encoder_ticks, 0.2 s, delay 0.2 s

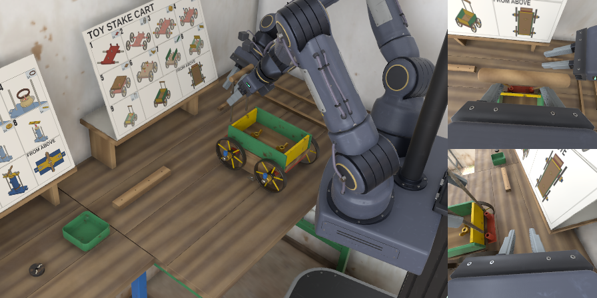R joints 26 46 21 94 20 33 -99, 556 -148 947, 27 65 -71, 92 -39 0, 30. L joints -29 42 12 109 -83 36 92, 481 -54 1005, 56 -13 -82, -22 -98 0, 78. Torso joints 575. Base. Camera -66 1248 1967, 32 -70 -64, -89 -45 6
2348,2567,2281,3118,2275,2418,919,30,1718,2525,2186,3292,1099,2456,3090,78,575,0,0,2048

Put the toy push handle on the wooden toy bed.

2348,2567,2281,3118,2275,2418,919,30,1716,2533,2180,3294,1083,2450,3107,68,575,0,0,2048
